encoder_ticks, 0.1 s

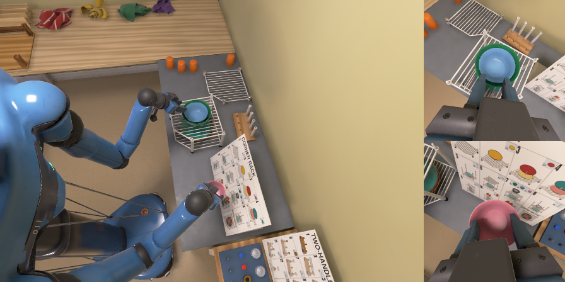R joints -25 14 121 5 -107 -7, 507 4 1069, 39 27 -88, 57 -82 0, 63. L joints 34 4 137 9 -102 -8, 454 429 1107, 60 23 -77, 36 -93 0, 34. Torso joints 747. Base. Camera 382 -186 1997, 17 41 -90, 97 -25 7
1763,2210,3421,2103,830,1964,63,2437,2096,3611,2147,885,1952,34,747,0,0,2048

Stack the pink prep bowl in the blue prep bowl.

1763,2209,3422,2104,830,1964,70,2436,2095,3612,2147,885,1952,34,747,1,9,2043
